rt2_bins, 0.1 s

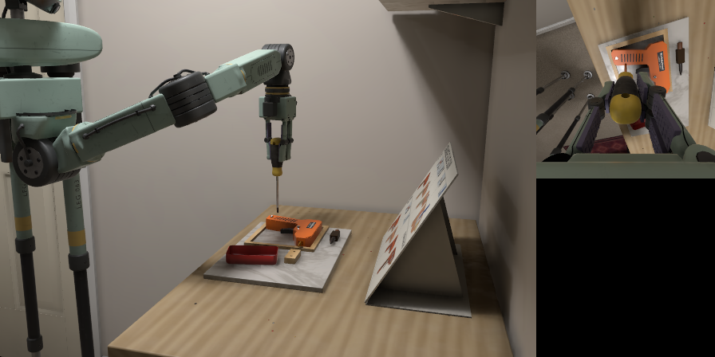R 523 470 224, 0 1 -100, 100 4 0, 30. Camera 1294 -687 449, -56 80 -21, 82 57 0

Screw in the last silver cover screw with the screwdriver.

0 140 124 128 128 128 170 255
